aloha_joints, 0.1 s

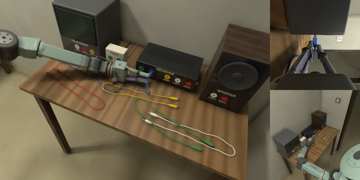R joints -8 91 114 76 125 -29 52, 777 -513 840, 8 -100 -1, 0 -1 100, 12. Torso joints 569. Base. Camera 163 -636 1447, 64 17 -75, 33 -94 6
[-0.144, 1.592, 1.996, 1.322, 2.185, -0.515, 0.900, 0.10, 0.569, 0.000, 0.000, 0.000]

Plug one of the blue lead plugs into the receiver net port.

[-0.132, 1.595, 2.006, 1.296, 2.189, -0.530, 0.882, 0.00, 0.569, 0.000, 0.000, 0.000]
